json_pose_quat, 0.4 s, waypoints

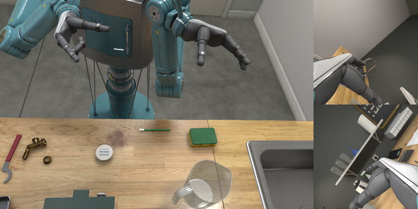R 425 84 1273, 30 95 8, 95 -29 -14, 72, tips 15 -12 123, 16 105 124, 6 44 79. L 412 409 1312, 90 43 -4, 43 -89 13, 96, tips 15 12 123, 21 -106 124, 4 -106 125. Camera 850 323 1706, -57 -6 -82, -25 96 10
{"right": {"position": [0.425, 0.084, 1.273], "rotation": [0.474, -0.574, -0.362, -0.562], "gripper": 0.072, "thumb": [0.015, -0.012, 0.123], "index": [0.016, 0.105, 0.124], "middle": [0.006, 0.044, 0.079]}, "left": {"position": [0.412, 0.409, 1.312], "rotation": [0.110, -0.692, -0.206, -0.683], "gripper": 0.096, "thumb": [0.015, 0.012, 0.123], "index": [0.021, -0.106, 0.124], "middle": [0.004, -0.106, 0.125]}}

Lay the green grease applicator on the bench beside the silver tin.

{"right": {"position": [0.427, 0.092, 1.264], "rotation": [0.470, -0.576, -0.375, -0.554], "gripper": 0.056, "thumb": [0.015, -0.001, 0.125], "index": [0.015, 0.089, 0.124], "middle": [0.006, 0.044, 0.074]}}
